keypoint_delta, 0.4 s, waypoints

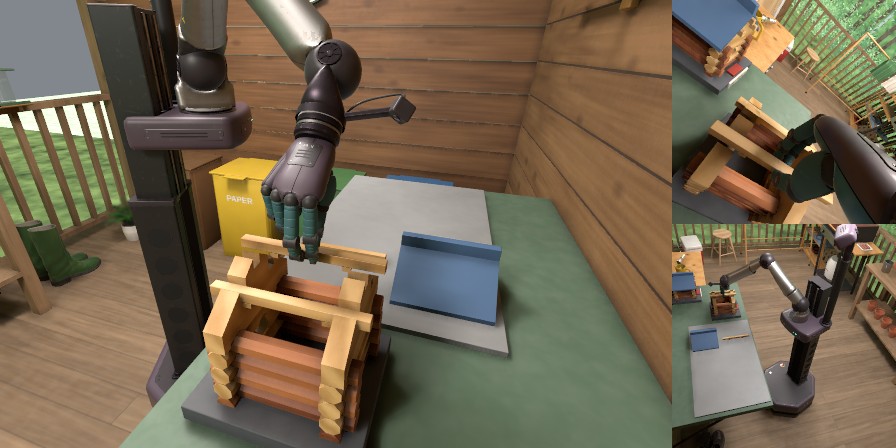R -30 232 389, -2 100 -2, -32 -2 -95, 9, tips 15 35 124, 24 58 125, 6 59 126, -10 43 56, -22 42 51. Base. Camera 438, 1 45 89, 100 -2 0

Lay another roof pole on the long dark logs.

R499512497498500491504500508t502516494i498491497m499491496r500500500l501499501 B500500500
